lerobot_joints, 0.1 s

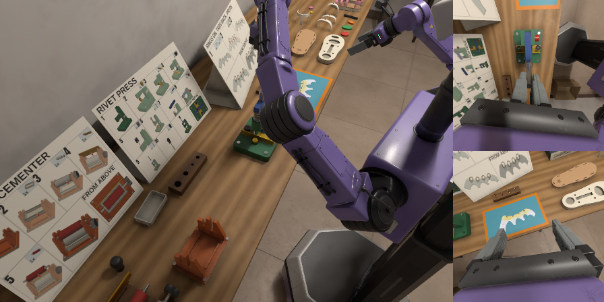R joints 133 108 85 134 58 103 -10, 411 -398 996, 67 6 -74, 9 -100 0, 94. L joints 133 16 76 66 79 134 -87, 502 69 1093, 0 0 -100, -100 -4 0, 13. Torso joints 584. Base. Camera 51 756 1649, 43 -50 -75, -75 -66 0
{"right_j1.pos": 132.9, "right_j2.pos": 108.1, "right_j3.pos": 84.6, "right_j4.pos": 133.9, "right_j5.pos": 57.7, "right_j6.pos": 103.1, "right_j7.pos": -10.3, "right_grip.pos": 100, "left_j1.pos": 133.2, "left_j2.pos": 16.1, "left_j3.pos": 76.3, "left_j4.pos": 66.1, "left_j5.pos": 78.6, "left_j6.pos": 134.4, "left_j7.pos": -87.2, "left_grip.pos": 14, "t1.pos": 584.2, "forward.pos": 0.0, "left.pos": 0.0, "turn_left.pos": 0.0}

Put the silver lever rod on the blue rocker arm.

{"right_j1.pos": 132.9, "right_j2.pos": 108.0, "right_j3.pos": 84.6, "right_j4.pos": 133.8, "right_j5.pos": 57.7, "right_j6.pos": 103.0, "right_j7.pos": -10.3, "right_grip.pos": 100, "left_j1.pos": 134.0, "left_j2.pos": 15.7, "left_j3.pos": 74.6, "left_j4.pos": 66.1, "left_j5.pos": 80.8, "left_j6.pos": 133.0, "left_j7.pos": -121.7, "left_grip.pos": 1, "t1.pos": 584.0, "forward.pos": -0.2, "left.pos": 0.0, "turn_left.pos": 0.0}
